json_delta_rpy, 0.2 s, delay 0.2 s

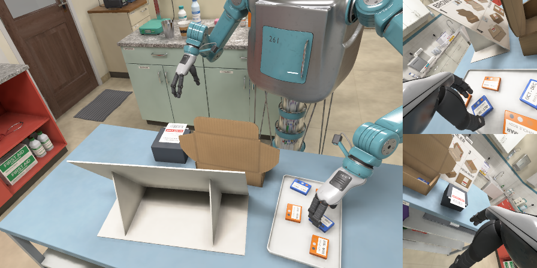R 382 -279 144, 0 0 -100, 100 0 0, 96, tips 15 -12 123, 21 106 124, 4 106 125. L 534 374 51, 0 0 -100, -98 21 0, 56, tips 15 -12 124, 21 -82 125, 4 -82 125. Base. Camera 1012 478 676, -52 -59 -62, -69 72 -11

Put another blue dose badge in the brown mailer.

{"left": {"position": {"x": 0.0, "y": 0.2, "z": -13.5}}}
